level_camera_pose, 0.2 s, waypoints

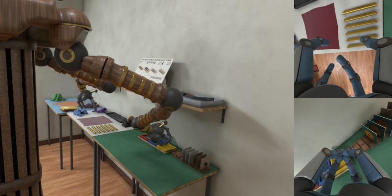R 178 512 1307, 76 49 42, -34 86 -37, 4, tips 0 -12 178, 12 -1 177, 0 12 178, -12 1 178. L -517 432 1758, 12 94 32, 94 0 -34, 123, tips 0 83 179, 70 0 179, 0 -60 179, 13 0 156. Base. Camera 627, 1 17 98, 100 -5 0
R545628577576549542466586463004t500500500i500500500m500500500r500500500 L371608689512594532594500466123t500500500i500500500m500500500r500500500 B500500500

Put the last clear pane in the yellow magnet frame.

R544628579576552538469582451000t500510494i486501492m501484490r516497490 L371608690512594532594500466123
